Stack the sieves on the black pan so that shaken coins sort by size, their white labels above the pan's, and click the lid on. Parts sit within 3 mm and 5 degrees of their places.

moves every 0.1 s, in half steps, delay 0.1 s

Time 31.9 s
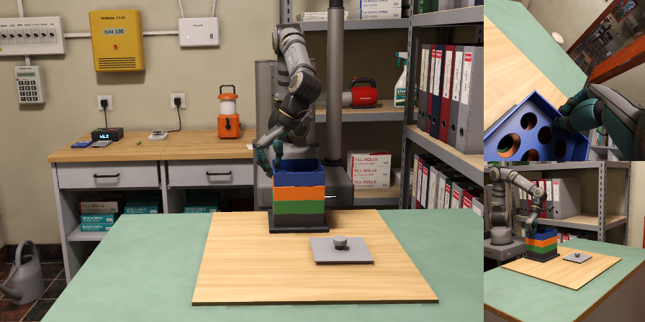C514 R518579536513599497401513505000t513534605i518543606m502544604e535501611

hold
hold
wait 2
R500498500t503517493i499489495m501496498
Rt499500500i500499500m500499500
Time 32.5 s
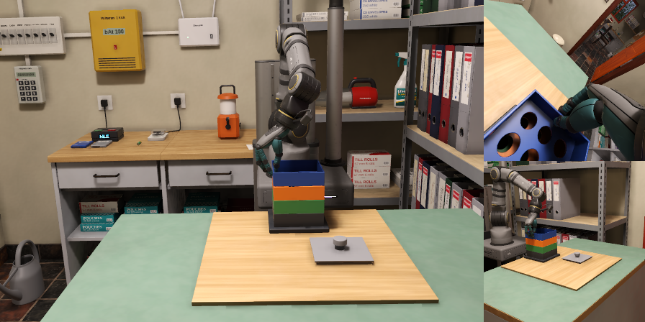C514 R518579536513599496401513504000t513534605i518543606m502544604e538501613

R500496500t500499500i499501500m500501500
Rt500499500i499502500m500502500
R500494498t500499500i500503500m500503500
R500490498t500499500i500503500m500503500
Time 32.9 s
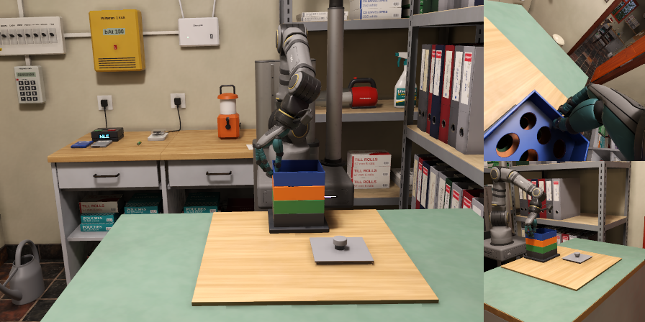C514 R518579536513599496401513504002t513531605i518545606m502545605e538501613

R500482498t500493499i499509499m500508500
R502472498t500489499i499514499m500513500
R511456483500500502500t500485499i500517499m501516500
R524446462501500504500t500487500i500513500m501513501
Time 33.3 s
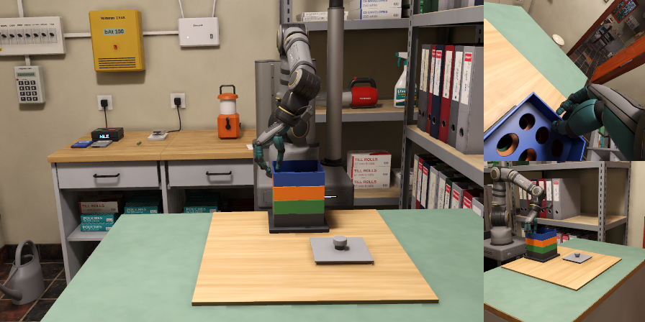C514 R518577536513599496401514504016t513525605i518553605m502553605e539501614

R546452430503500505500
R562470404504500507500e394536385
R575492387502500508500m500501500e403558352
R581506377502500510500
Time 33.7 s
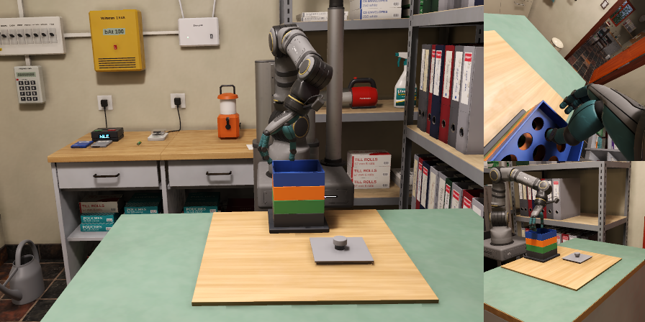C514 R524569528511599497401511504041t513513605i518566605m503566605e530503606

R584514374502502510500
R585518376502502510500
R585524378502500510500
R582532383502500510500
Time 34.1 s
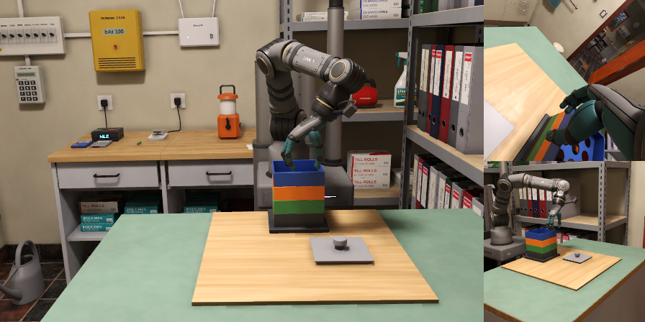C514 R536570509506600499400506505042t513512605i518566605m503566605e525515581

R573558397502500510500
R561586416
R541614446
R522626468e521570466
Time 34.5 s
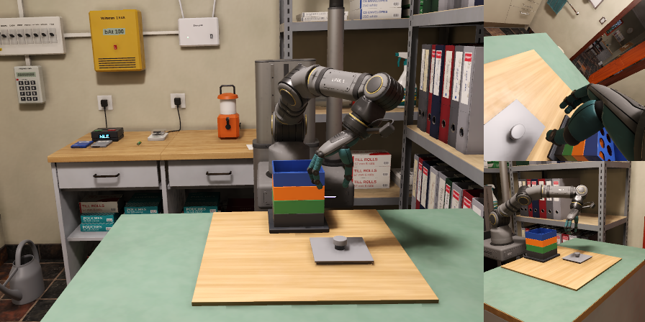C514 R548577492502600501400501505042t513512605i518566605m503566605e539533564

R507614486e498544480
R501592496e488532484
R500558500
hold
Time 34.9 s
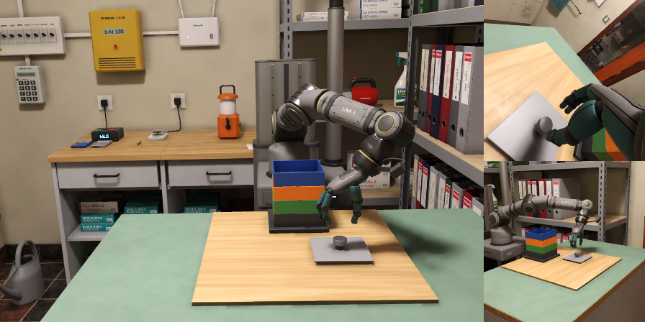C514 R551595488500600500400500505042t513512605i518566605m503566605e542543560

R498510500500500500500
R498502500
hold
hold
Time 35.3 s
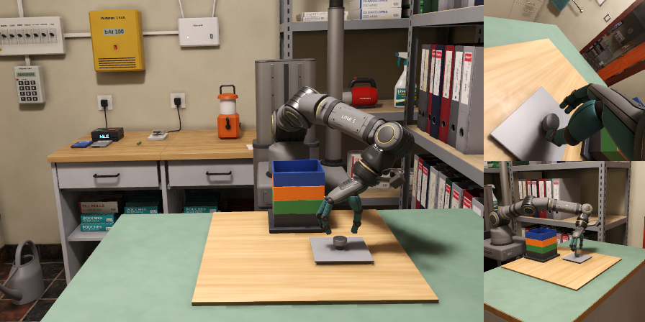C514 R551599488500600500400500505042t513512605i518566605m503566605e541544559

R498512500t500503500i500497500m500497500
R498526500t500506500i500495500m500495500
R496538501m500495500
R498542500t500505500i500495500m500495500
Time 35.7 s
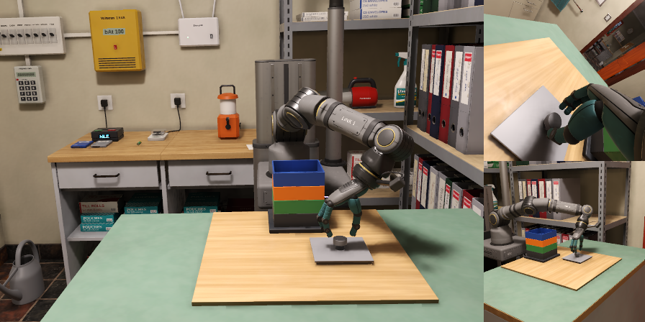C514 R551602488500600500400500505034t513516605i518562605m503563605e541544559

R498534500498500500500t500505500i500496500m500495500
R498526500t500505500i500496500m500495500
R498514500t500505500i500495500m500495500
R498510500t500505499i500498500m500499500
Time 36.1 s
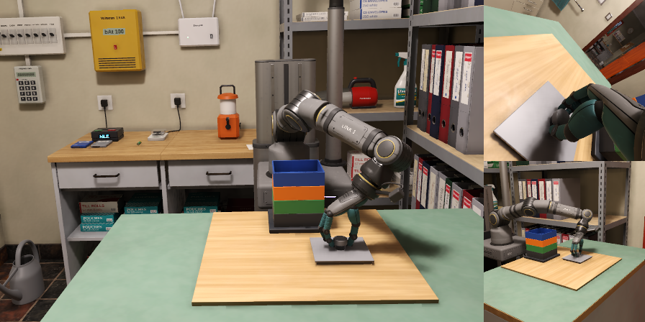C514 R551607489500600500400500505026t513520605i518558605m503558606e541546558

Rt501513496i500494498m500497498
R498504500t502520493i499490496m500495497
Rt501512496i499492498
Rt500511497i499491498m500494499
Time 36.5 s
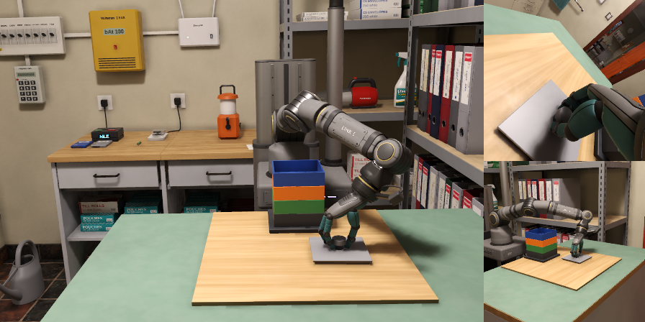C514 R551608489500600500400500505018t513525603i518556604m503556605e541547558

Ri500491498
Ri500492498m501495499
hold
hold
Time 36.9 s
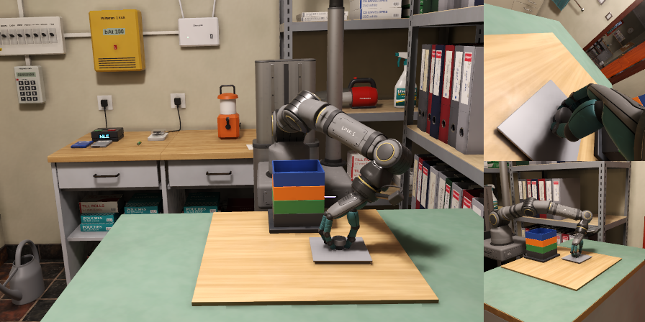C514 R551608489500600500400500505018t513525604i518555605m503555605e541546558

hold
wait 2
Rt502512497
hold
hold
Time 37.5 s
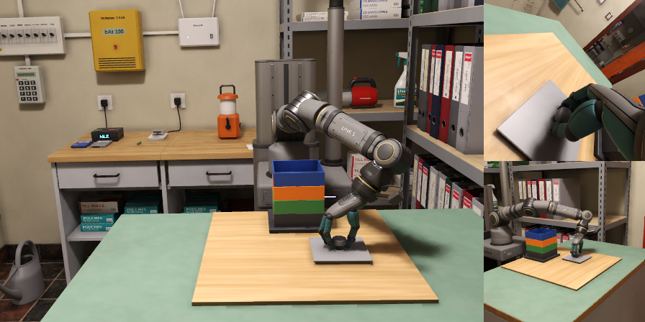C514 R551608489500600500400500505018t513525604i518555605m504555605e541547558

Rt501512497
hold
Rt500512497
hold
hold
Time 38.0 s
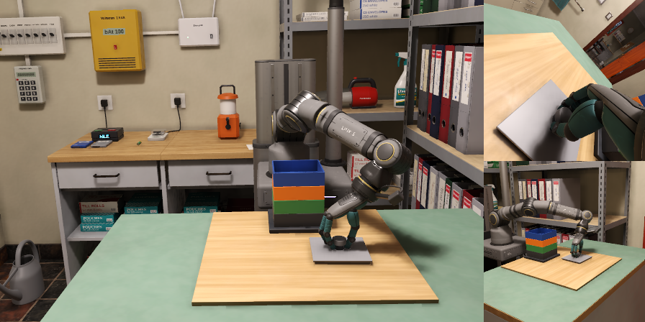C514 R551608489500600500400500505018t514525604i518555605m504555605e541546558

hold
R500472500
R500440500
R500396500
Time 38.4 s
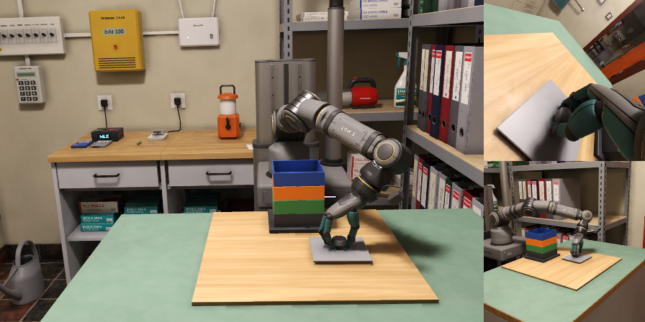C514 R551608489500600500400500505018t513525604i518555605m504555605e541546558

R498366502
R498346502
R496342511
R488352536502498502500
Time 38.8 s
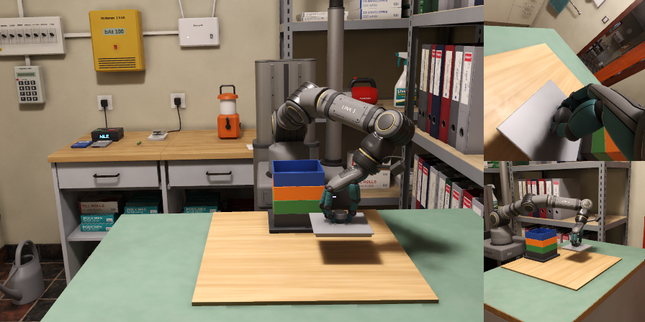C514 R551590489500600499400500505018t513525604i518555605m504555605e542540561

R479374568
R464410605505498503500e444374587
R454448631505498505500
R447478647505498505500
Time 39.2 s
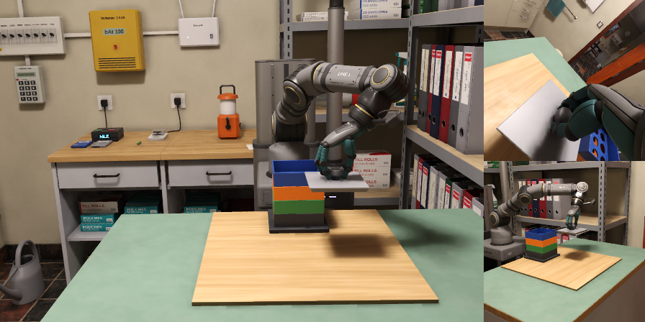C514 R549569496500600500400500504018t513525604i518555605m504555605e539528568

R443492656507498505500
R443498656507498505500
R447500654507500505500
R454502633507500505500
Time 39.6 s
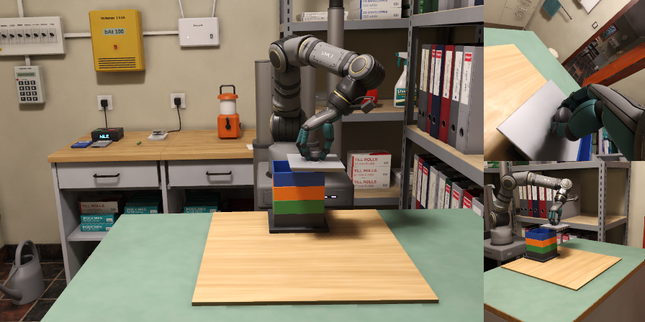C514 R540566519497600502400497502018t513525604i518555605m504555605e532509589

R462502605
R474502567
R485500534502500502500
hold
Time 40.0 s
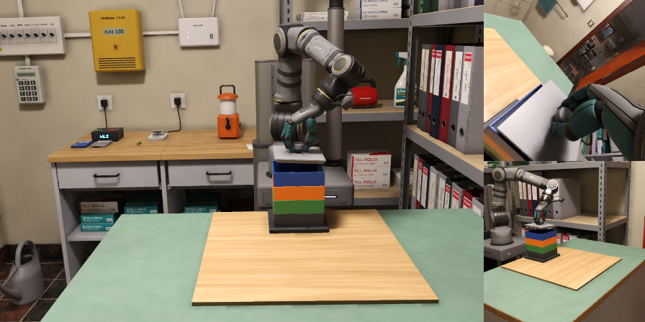C514 R534566537495600505400495501018t513525604i518555605m504555605e537502609

hold
hold
hold
R499508488502502498500
R499516480
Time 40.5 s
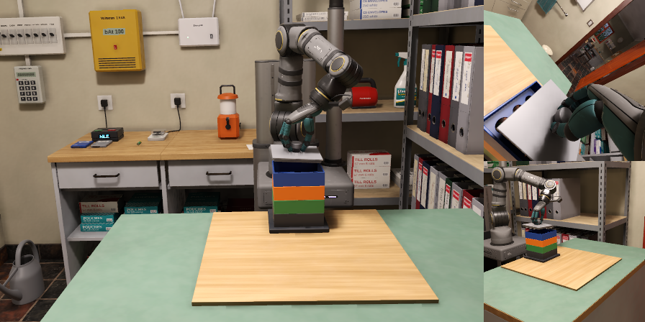C514 R533566539494600505400494501018t513525604i518555605m504555605e538501611

R498522474500504498500
R499522476
R498518482
R499514488
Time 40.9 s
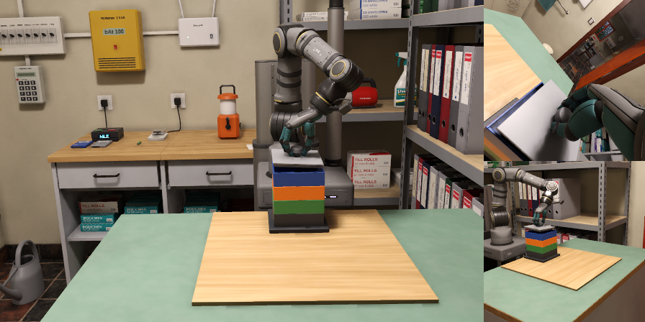C514 R533569536495600506400495503018t513525604i518555605m504555605e536502606

R502510491
R505508493498500498500
R501508496494500493500
R498510500490500490500
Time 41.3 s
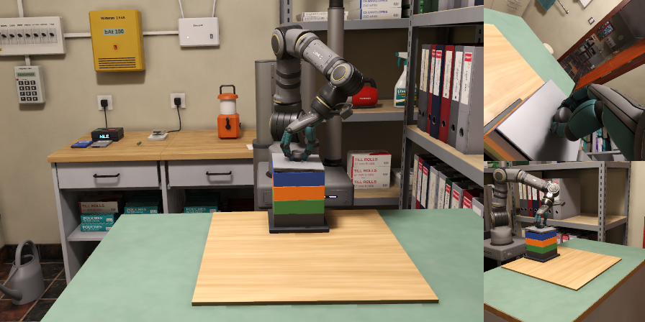C514 R534571534495600505400495503018t513525604i518555605m504555605e535503604

R495510503
R495510505492500494500
hold
hold
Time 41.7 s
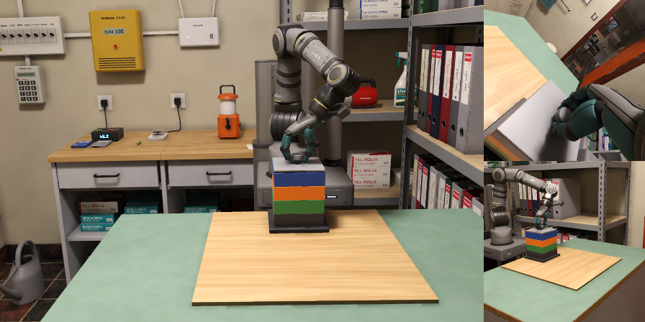C514 R534572534500600501400500503018t513525604i518555605m504555605e536502607

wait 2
R498504498
R498506498
R498510498
R498514498
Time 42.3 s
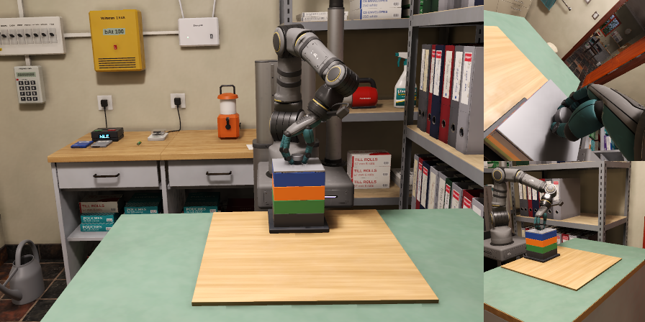C514 R534573535501600500400501503018t513524604i518555605m504555605e536502608

R498518498500500500500
R498522498t501509498
R498524498
R498528498
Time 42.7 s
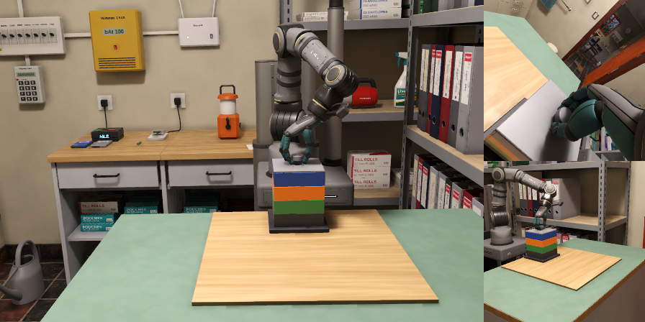C514 R533573535501600499400501503018t513524604i518555605m504555605e536502608

hold
hold
Rt501506499i500494499
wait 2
R500514498t500503500i500497500m500498500
R500502498t500501500i500501500m500501500
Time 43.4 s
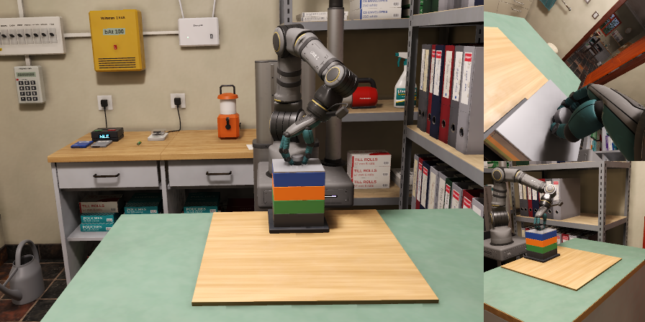C514 R533573535501600498400501503018t513523604i518554604m504554604e536502608

R500500498t500499500
R500498498t500498500i500503500m500502500
R500496500t500497500i500503500m500503500
Rt500497500i500503500m500503500
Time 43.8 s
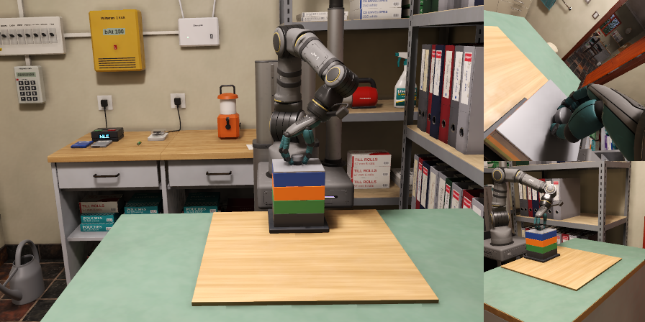C514 R533573534501600499400501503021t513522604i518556604m504556605e536502608

R500494500t500491500i500510500m500511500
R498492498t500486501i500515501m500515501
R498486498t500482501i500518501m500517501
R498474498t500484500i500514500m500514500
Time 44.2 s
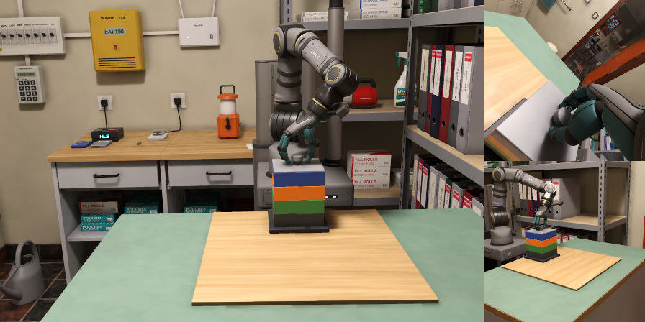C514 R534572535501600499400501503040t513514604i518566605m504566605e536502608

R498454500
R500434500i499504500
R499418506m500502500
R499412515
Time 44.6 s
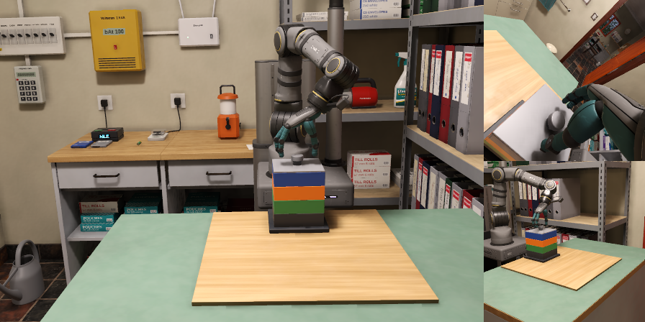C514 R533566535501600500400501503069t513499604i518580605m504580605e537502610

R500416527
R502426534
R502444536
R501462531
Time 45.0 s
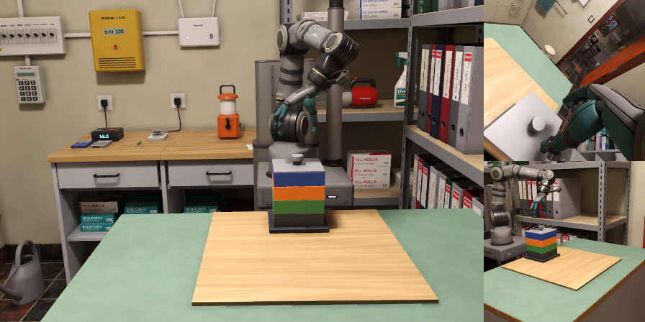C514 R534553538501600499400501503070t513498604i517581606m504581605e540501616

R499480521
hold
hold
hold
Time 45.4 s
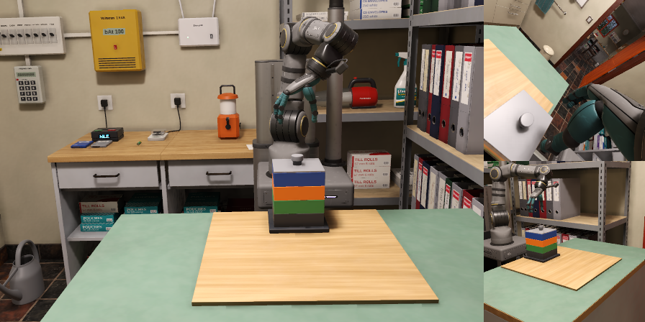C514 R534548542501600499400501503070t513498604i517581606m504581605e543501621

hold
R500500498
hold
hold
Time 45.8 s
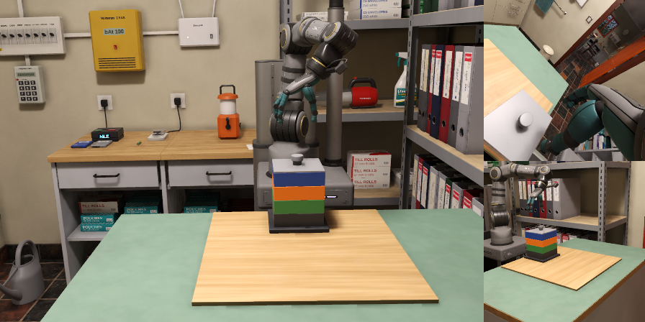C514 R534548542501600499400501503070t513498604i517581606m504581605e543501621

hold
hold
hold
hold
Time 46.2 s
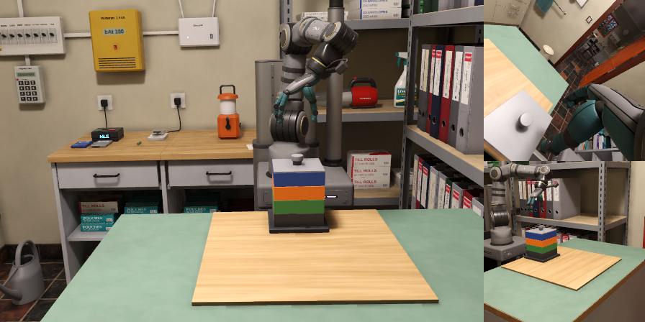C514 R534548542501600499400501503070t513498604i517581606m504581605e543501621

done
